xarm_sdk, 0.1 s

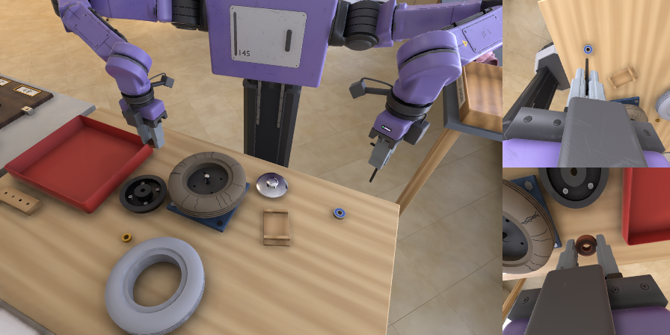R 406 -242 135, 1 1 -100, -20 -98 -1, 31. L 441 300 226, 0 0 -100, 82 -57 0, 8. Base. Camera 898 123 637, -67 -13 -73, -22 98 2
right.set_servo_cartesian([406.3, -241.5, 135.5, -179.6, -0.3, -11.6])
right.set_gripper_position(279)
left.set_servo_cartesian([440.7, 299.7, 226.3, -179.9, 0.1, 55.3])
left.set_gripper_position(73)
base.move(0.0, 0.0, 0.0)

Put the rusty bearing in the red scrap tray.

right.set_servo_cartesian([382.4, -312.5, 132.9, -180.0, 0.0, -11.6])
right.set_gripper_position(0)
left.set_servo_cartesian([440.7, 299.6, 226.6, -179.9, 0.0, 55.3])
left.set_gripper_position(0)
base.move(-0.1, 0.0, 0.0)
